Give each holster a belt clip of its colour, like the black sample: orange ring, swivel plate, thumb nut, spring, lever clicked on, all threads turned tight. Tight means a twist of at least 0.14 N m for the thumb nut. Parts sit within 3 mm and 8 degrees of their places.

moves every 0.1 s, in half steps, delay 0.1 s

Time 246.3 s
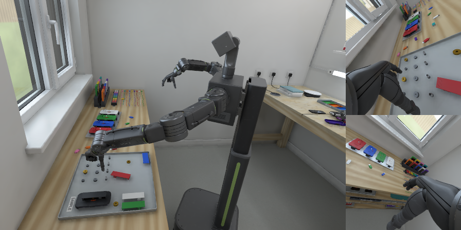C524 R506610624500600501406500533080t513489603i520590604m505589605r492534555l482533550e595576653 L431656441501600500568499427061t513511603i513411604m505463562r491466556l482467550e514588418

L535490544501502502500t500490499i500513495
L558488574t500487493i500517488
L577488597501504502500t500487487i500513487
L589496611t500489488i500510492
L593506618501504502500t500489493i500508498
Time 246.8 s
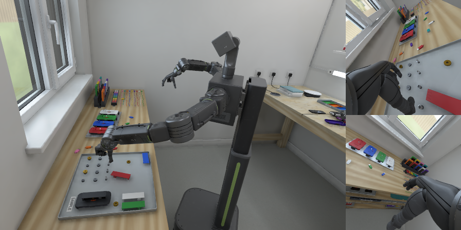C524 R506610624500600501406500533080t513489603i520590604m505589605r492534555l482533550e595576653 L440655453500600500567500426033t514493595i513432592m505463562r491466556l482467550e520586413

L589526613t500494498i500505500
L581546604502504499500t500495499i500503500
L563558580502504499500
L545562556t500498500i500501500
L527554532t500502500i500501500
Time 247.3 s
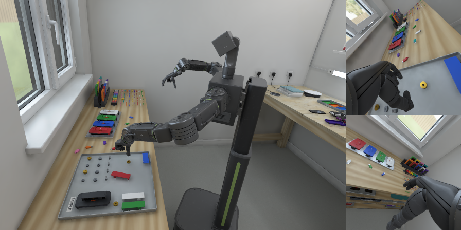C524 R506610624500600500406500533080t513489603i520590604m505589605r492534555l482533550e594576653 L456662473500600500566500425020t513484590i514438591m505463562r491466556l482467550e522586411

L516542515t500499500i501504499m500500499r500500499l500500499
L508526506t500499500i500501500m499500500r500501500l501500500
L504512502t500498500i500502500m500500499r500500499
Li500498501m500500501r500500501
Li500498500
